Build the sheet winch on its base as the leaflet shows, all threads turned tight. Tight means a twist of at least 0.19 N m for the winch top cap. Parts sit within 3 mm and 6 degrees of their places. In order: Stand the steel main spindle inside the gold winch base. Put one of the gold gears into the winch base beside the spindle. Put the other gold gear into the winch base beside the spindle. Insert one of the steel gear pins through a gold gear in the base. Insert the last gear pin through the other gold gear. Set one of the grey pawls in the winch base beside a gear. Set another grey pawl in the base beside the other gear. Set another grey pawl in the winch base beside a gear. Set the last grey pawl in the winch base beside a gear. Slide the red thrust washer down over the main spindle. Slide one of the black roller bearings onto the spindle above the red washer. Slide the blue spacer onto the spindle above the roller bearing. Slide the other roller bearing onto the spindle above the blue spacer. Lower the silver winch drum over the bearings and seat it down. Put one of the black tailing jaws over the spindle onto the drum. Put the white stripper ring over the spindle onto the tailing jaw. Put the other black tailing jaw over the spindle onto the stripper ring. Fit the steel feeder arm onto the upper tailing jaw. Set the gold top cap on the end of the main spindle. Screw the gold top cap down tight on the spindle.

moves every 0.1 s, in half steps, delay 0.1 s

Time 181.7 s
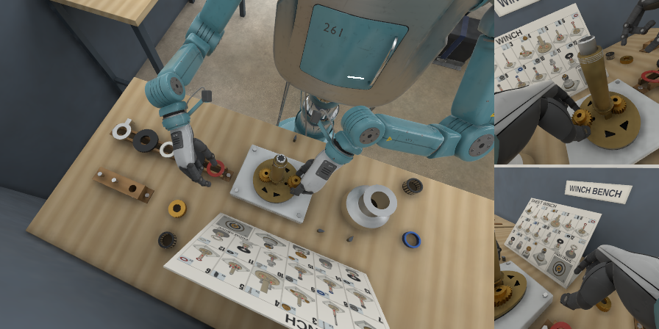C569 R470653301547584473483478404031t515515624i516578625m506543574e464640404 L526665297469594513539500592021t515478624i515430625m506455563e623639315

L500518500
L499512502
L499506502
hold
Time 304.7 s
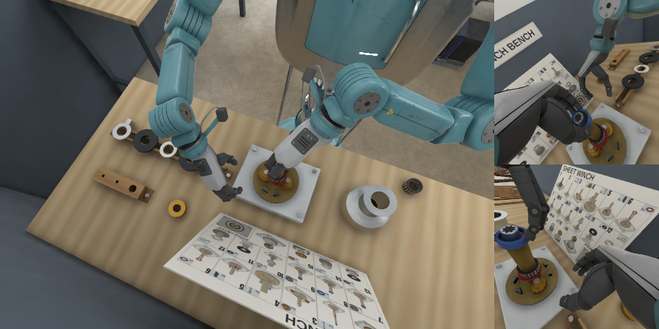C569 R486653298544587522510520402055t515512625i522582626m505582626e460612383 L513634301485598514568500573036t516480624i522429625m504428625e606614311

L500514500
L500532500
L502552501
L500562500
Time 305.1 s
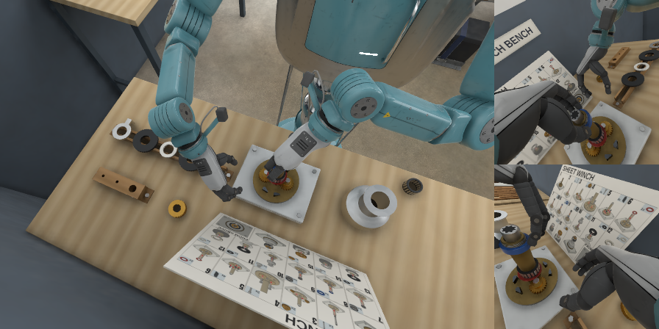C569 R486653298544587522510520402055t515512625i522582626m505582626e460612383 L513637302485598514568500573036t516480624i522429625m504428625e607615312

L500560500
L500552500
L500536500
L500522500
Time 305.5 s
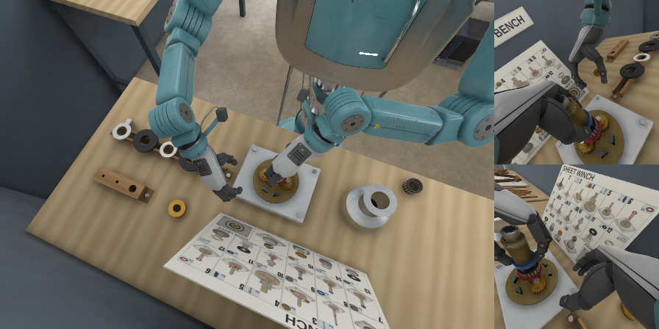C569 R486653298544587522510520402055t515512625i522582626m505582626e460612383 L513649302485598514568500573036t516480624i522429625m504428625e609619316

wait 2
L500500500
hold
Lt501490499i499507499m500503500
Lt500497500i500502500m500501500
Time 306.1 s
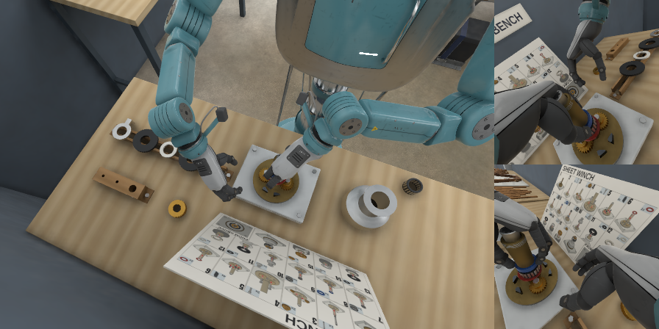C569 R486653298544587522510520402055t515512625i522582626m505582626e460612383 L513652302485598514568500573036t516480624i522429625m504428625e610620317

Lt500501500i500499500m500499500
Lt500501500i500499500
Lt500502500i500498500m500498500
Lt500502500i500498500m500497500
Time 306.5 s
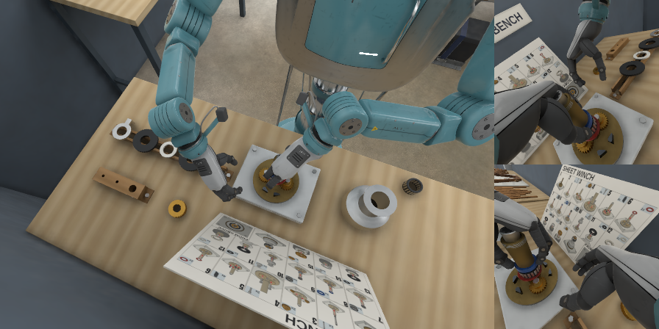C569 R486653298544587522510520402055t515512625i522582626m505582626e460612383 L513652302485598514568500573040t515482624i522428626m504427625e610620317

Lt500505500i500493500m500494500
Lt500506500i500491500m500492500
Lm500493500
hold
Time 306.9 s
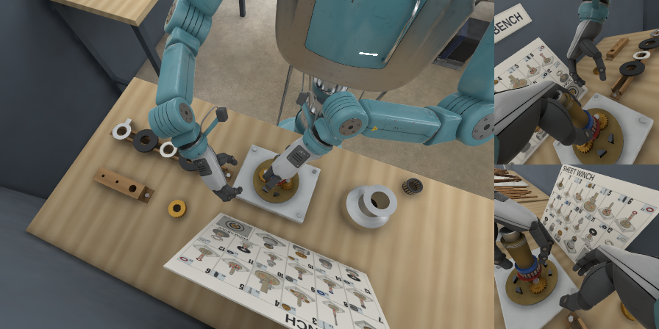C569 R486653298544587522510520402055t515512625i522582626m505582626e460612383 L513652302485598514568500573050t515486624i522421626m504421625e610620316

hold
hold
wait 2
L503496499
L506484496
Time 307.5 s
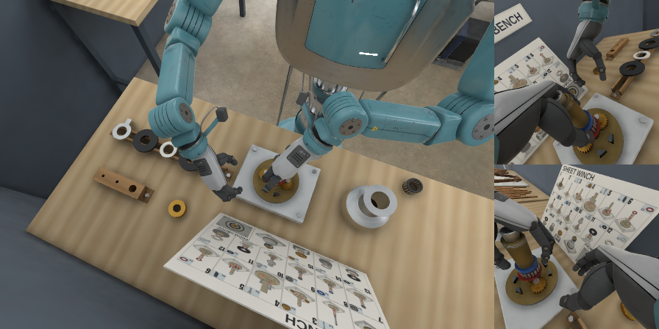C569 R486653298544587522510520402055t515512625i522582626m505582626e460612383 L513652302485598514568500573056t515489624i522418626m504417625e610620316

L511468491
L524454476
L540448462
L548454461501502498500e540474467
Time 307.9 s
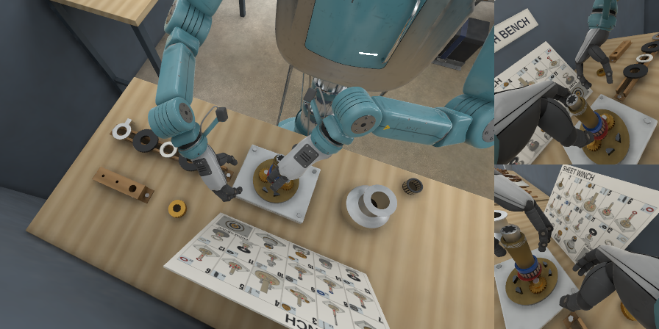C569 R486653298544587522510520402055t515512625i522582626m505582626e460612383 L517645298484598514568500573056t515489624i522418626m504417625e611618314

L552466469501506498500
L559486486499514497500
L570506504496524494500
L589524518492536493500
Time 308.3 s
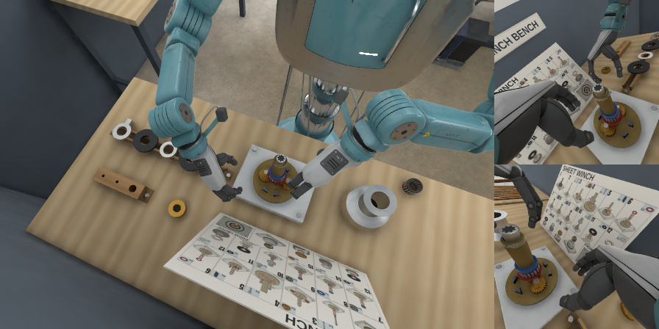C569 R486654298544587522510520402055t515512625i522582626m505582626e460612383 L527639293486598514572500570056t515489624i522418626m504417625e622614309

L605536526490544492500
L614542531490550492500
L618542532489552494500
L620542531489548496500
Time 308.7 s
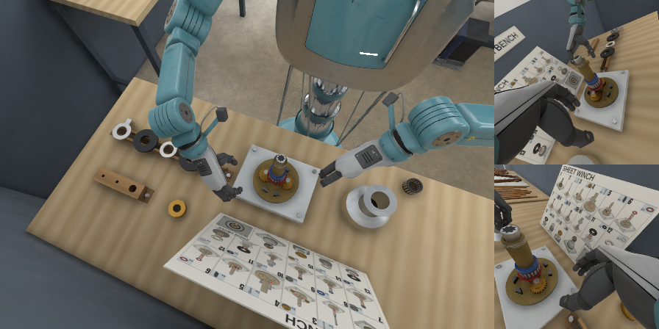C569 R486653298544587522510520402055t515512625i522582626m505582626e460612383 L552647299496600509591500541056t515489624i522418626m504417625e644609311

L622544525489544496500
L625544517490538497500
L626544507494530498500
L625544497496520499500
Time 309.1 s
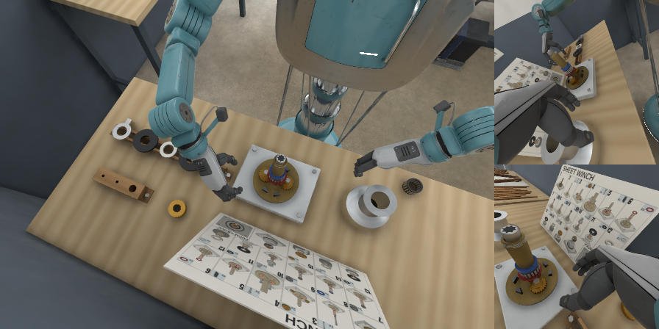C569 R486653298544587522510520402055t515512625i522582626m505582626e460612383 L574655303499600502599501515056t515489624i522418626m504417625e669596318

L622542487496512499500
L616540481498506499500
L605536480
L583528483
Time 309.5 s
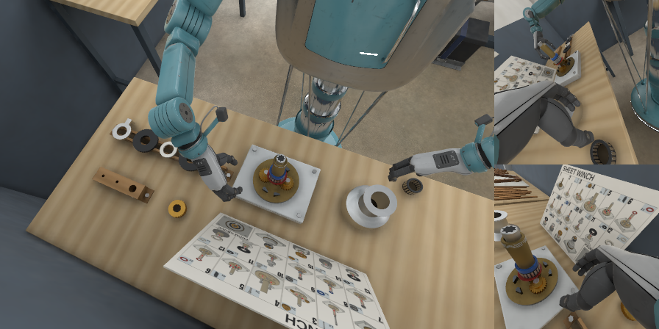C569 R486653298544587522510520402055t515512625i522582626m505582626e460612383 L603664300499600500600501504056t515489624i522418626m504417625e681579324

L559522488
L532524493
L514524496
L504516501
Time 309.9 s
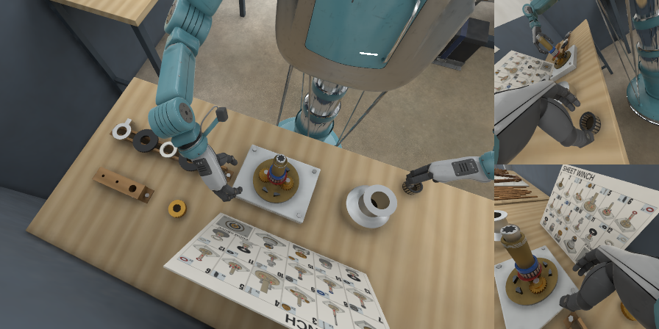C569 R486653298544587522510520402055t515512625i522582626m505582626e460612383 L614670298499600500600501504056t515489624i522418626m504417625e684575326

hold
hold
hold
hold
L494508498
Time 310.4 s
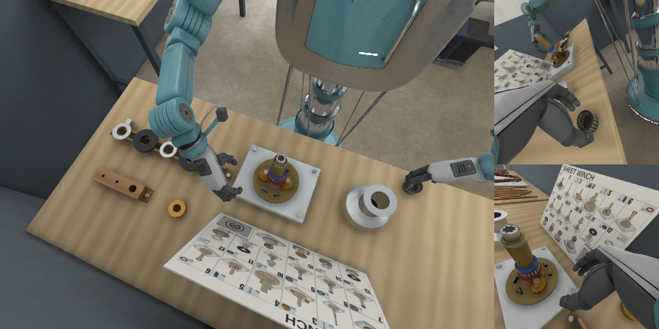C569 R486653298544587522510520402055t515512625i522582626m505582626e460612383 L614671298500600500600500504056t515489624i522418626m504417625e683576326

L489516496
L489526496
L492530498
L496528499
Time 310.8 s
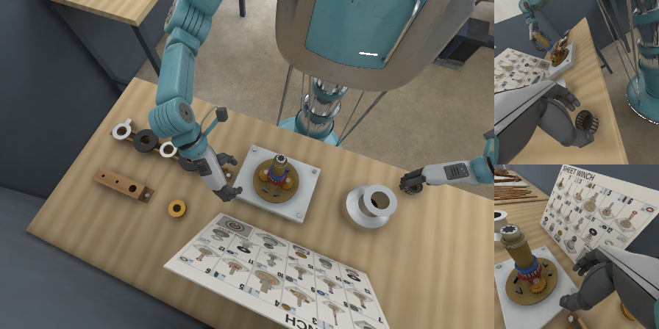C569 R486653298544587522510520402055t515512625i522582626m505582626e460612383 L612674298500600500600500504056t515489624i522418626m504417625e682580326

L498520499
L500510500
hold
hold
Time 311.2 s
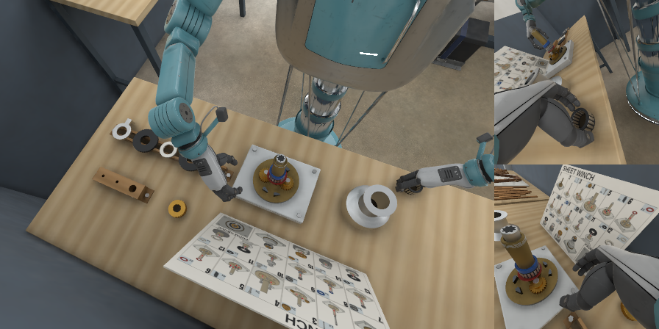C569 R486653298544587522510520402055t515512625i522582626m505582626e460612383 L612678298500600500600500504056t515489624i522418626m504417625e681583325

Lt500496500i500503500m500503500
Lt500494500i500505500m500505500
Lm500505500
Lt500495500i500505500m500505500
Lt500496500i500505500m500505500
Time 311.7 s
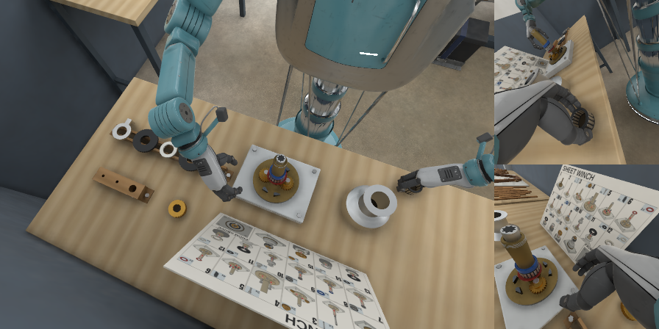C569 R486653298544587522510520402055t515512625i522582626m505582626e460612383 L612678298500600500600500504047t515484624i522422626m504422625e681583325

Lt500496500i500505500m500505500
Lt500496500i500506500m500505500
Lt500501500i500501500m500505500
Lt500497499i499502499m500501499
Lt500490498i499506498m500501499
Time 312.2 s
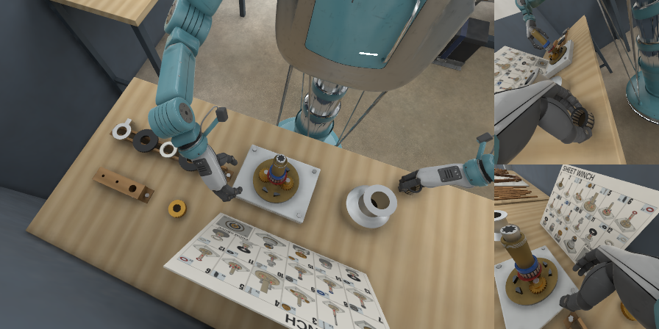C569 R486653298544587522510520402055t515512625i522582626m505582626e460612383 L612678298500600500600500504039t515482625i522427626m504428626e681583325

Lt501483497i499509498m500503499
Lt501484497i500510498m500504499
L500498500t501484497m500505499
L497482501i500511498m500506498
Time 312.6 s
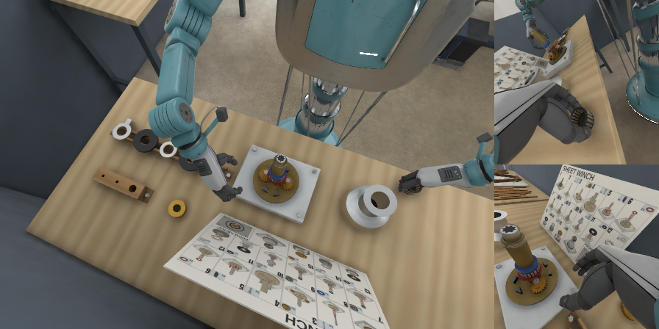C569 R486653298544587522510520402055t515512625i522582626m505582626e460612383 L612678298500600500600500504037t515480624i521428625m504427625e681583325

L491462503
L470442507
L449426515
L430414521
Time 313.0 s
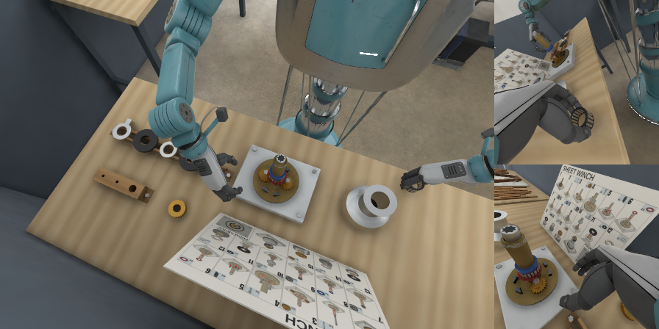C569 R486653298544587522510520402055t515512625i522582626m505582626e460612383 L609671298500600500600500504037t515480624i522428625m504428625e682579325

L419406524
L414402525
L412402526
L408408525502496501500
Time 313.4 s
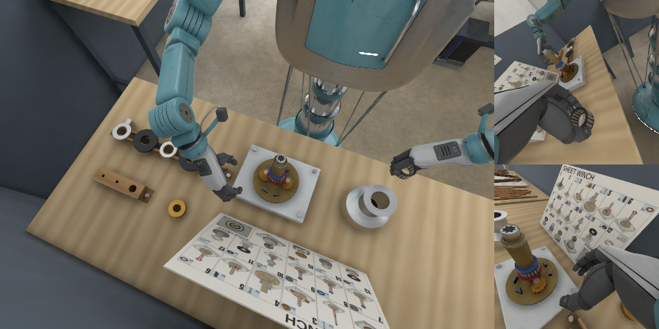C569 R486653298544587522510520402055t515512625i522582626m505582626e460612383 L593652303500600499600500504037t515480624i522428625m504428625e681578323

L401414520502492501500e439552449
L391428513500482500500
L382442506500474500500
L375458497502464501500
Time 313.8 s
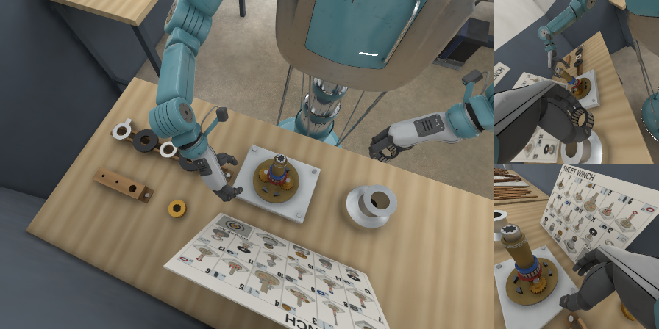C569 R486654298544587522510520402055t515512625i522582626m505582626e460612383 L572634307500600499599500510037t515480624i522428625m504428625e668589312

L370472491500458500500
L370482487500452500500
L368488485500450500500
L372492486499452502500
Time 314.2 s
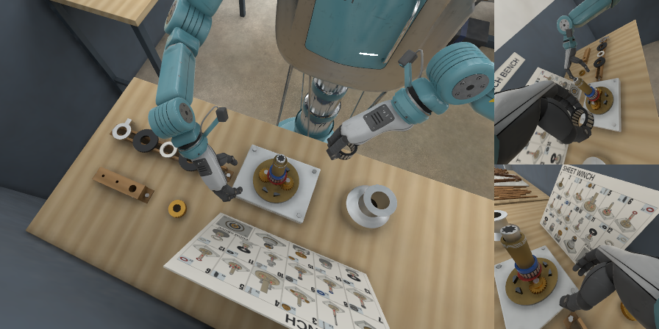C569 R486653298544587522510520402055t515512625i522582626m505582626e460612383 L546627305500600500592500539037t515480624i522428625m504428625e636603302

L378494486499454502500
L399496488500462500500
L423498492500470500500
L451510495500480500500
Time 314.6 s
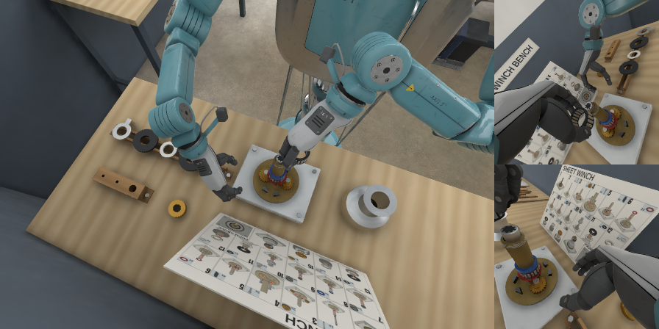C569 R486654298544587522510520402055t515512625i522582626m505582626e460612383 L520625302500600500575500566037t515480624i522428625m504428625e605605303

L474518496497488501500e477498507
L490520497
L498518499
L500512500
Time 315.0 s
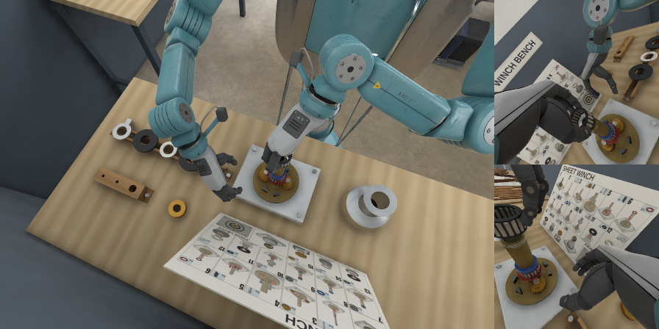C569 R486653298544587522510520402055t515512625i522582626m505582626e460612383 L513628301500600499568501573037t515480624i522428625m504428625e598605305

hold
hold
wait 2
L500502500502500501500
L501506503504500501500
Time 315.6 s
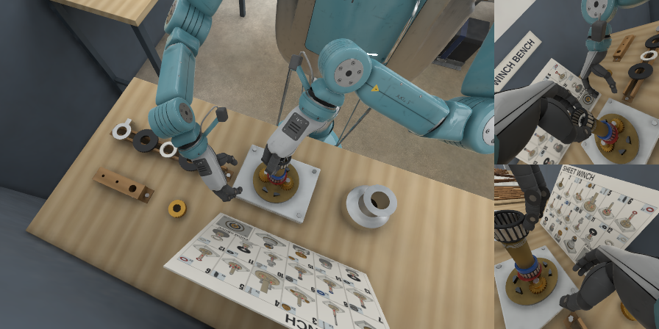C569 R486654298544587522510520402055t515512625i522582626m505582626e460612383 L513629301500600499568501573037t515480624i522428625m504428625e598605305

L501510503504500501500
L501512503
L500512500
L500512500
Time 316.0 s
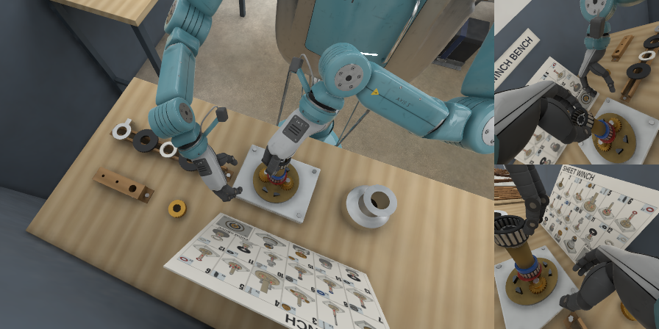C569 R486653298544587522510520402055t515512625i522582626m505582626e460612383 L513631302499600501568500573037t515480624i522428625m504428625e599606306

L500508500
hold
hold
L500502500
L500512500
